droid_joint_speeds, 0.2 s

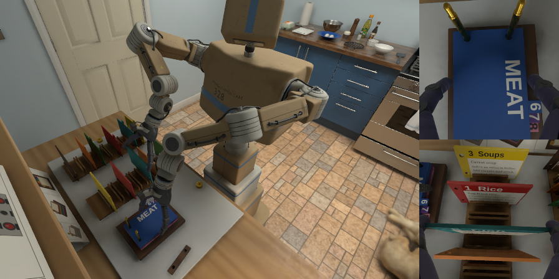R joints 119 7 -125 108 -58 -21 -81, 498 -129 145, 62 0 -79, 0 -100 0, 126, tips 0 -85 139, 0 84 140. L joints 97 -9 -125 52 -54 1 -112, 587 83 63, 46 2 -89, 0 -100 -2, 103, tips 0 60 146, 0 -59 147. Torso joints 550. Base. Camera 743 479 786, -55 -50 -67, -70 72 4

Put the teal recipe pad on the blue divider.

[0.41, 0.11, 0.25, 0.01, -0.19, 0.49, -0.07, 0.00, 0.000, 0.000, 0.000, 0.000, 0.000, 0.000, 0.34, 0.10, 0.17, 0.25, -0.21, 0.10, 0.08, 0.02, 0.000, 0.035, 0.005, 0.000, -0.051, 0.000, 0.000, 0.000, 0.000, 0.00]
